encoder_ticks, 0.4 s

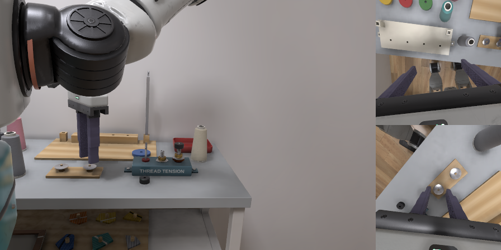R joints -43 135 32 123 -72 57 125, 374 -252 53, 0 0 -100, 93 36 0, 43. L joints 112 24 -86 106 -67 97 -96, 369 53 207, 0 0 -100, 0 -100 0, 128. Torso joints 290. Base. Camera -343 -218 316, 89 -38 -24, -38 -92 6
1558,3584,2408,3451,1230,2702,3469,43,3319,2317,1071,3252,1284,3147,959,128,290,0,0,2048

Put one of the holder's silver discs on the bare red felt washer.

1539,3588,2397,3447,1214,2680,3474,43,3320,2317,1071,3252,1284,3147,958,128,290,0,0,2048
